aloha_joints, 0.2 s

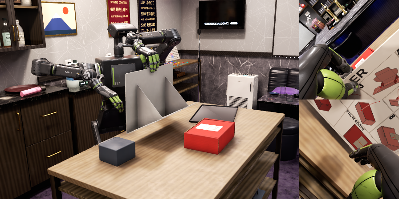R joints 125 67 -123 127 89 -41 15, 416 -185 130, 6 5 -100, 70 71 8, 96, tips 15 -12 123, 21 106 124, 4 106 125, -13 106 122, -28 104 102. L joints 130 10 -98 94 74 -98 94, 508 13 339, 29 15 -94, -90 -29 -33, 0, tips 16 -35 124, 21 -50 125, 7 -47 124, -12 -46 121, -28 -51 109. Torso joints 349. Base. Camera 1978 -638 592, -89 38 -25, 40 91 -3
[2.271, 0.179, -1.709, 1.635, 1.288, -1.708, 1.647, 0.00, 0.016, -0.035, 0.124, 0.021, -0.050, 0.125, 0.007, -0.047, 0.124, -0.012, -0.046, 0.121, -0.028, -0.051, 0.109, 2.177, 1.175, -2.151, 2.222, 1.556, -0.723, 0.266, 1.00, 0.015, -0.012, 0.123, 0.021, 0.106, 0.124, 0.004, 0.106, 0.125, -0.013, 0.106, 0.122, -0.028, 0.104, 0.102, 0.349, 0.000, 0.000, 0.000]

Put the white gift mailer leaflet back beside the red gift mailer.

[2.237, 0.135, -1.728, 1.616, 1.258, -1.685, 1.681, 0.00, 0.016, -0.054, 0.117, 0.020, -0.041, 0.121, 0.005, -0.039, 0.119, -0.012, -0.046, 0.122, -0.028, -0.051, 0.109, 2.179, 1.173, -2.150, 2.224, 1.557, -0.724, 0.270, 1.00, 0.015, -0.012, 0.123, 0.022, 0.105, 0.124, 0.004, 0.106, 0.125, -0.013, 0.107, 0.122, -0.028, 0.104, 0.102, 0.347, 0.000, 0.000, 0.000]
